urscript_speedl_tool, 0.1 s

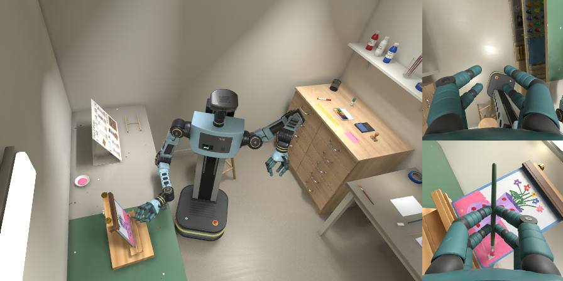R -218 1380 760, -61 -7 -79, -38 -85 37, 1, tips 19 -7 131, 19 10 131, -19 9 130, -19 -8 130. L 478 1134 945, -4 95 -31, -98 -9 -15, 36, tips 19 26 131, 19 -26 131, -19 -26 131, -19 26 131. Base. Camera 1589, 8 70 71, 99 -12 0

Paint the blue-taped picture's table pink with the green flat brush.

speedl(in_tool([0.011, -0.011, 0.004, 0.00, 0.00, 0.00]), a=5) # right
rq_move(255) # right
set_thumb([0.000, 0.000, 0.000]) # right
set_index([0.000, 0.000, 0.000]) # right
set_middle([0.000, 0.000, 0.000]) # right
set_ring([0.000, 0.000, 0.000]) # right
speedl(in_tool([0.000, 0.000, 0.000, 0.00, 0.00, 0.00]), a=5) # left
rq_move(172) # left
set_thumb([0.000, 0.000, 0.000]) # left
set_index([0.000, 0.000, 0.000]) # left
set_middle([0.000, 0.000, 0.000]) # left
set_ring([0.000, 0.000, 0.000]) # left
set_base([0.000, 0.000, 0.00])
